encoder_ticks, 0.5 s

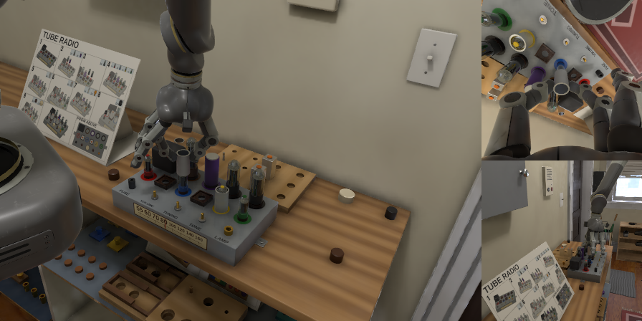R joints 10 34 34 128 -39 24 -104, 460 180 156, 5 14 -99, -84 54 4, 22, tips 0 -25 175, 30 98 176, 0 21 177, -30 96 176. Torso joints 885. Base. Camera 53 -463 610, 57 63 -52, 77 -63 7
2164,2434,2433,3504,1599,2323,867,22,0,-25,175,30,98,176,0,21,177,-30,96,176,885,0,0,2048

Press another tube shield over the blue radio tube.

2098,2488,2354,3494,1564,2254,930,8,0,1,163,30,97,176,0,-19,156,-30,96,176,885,0,0,2048
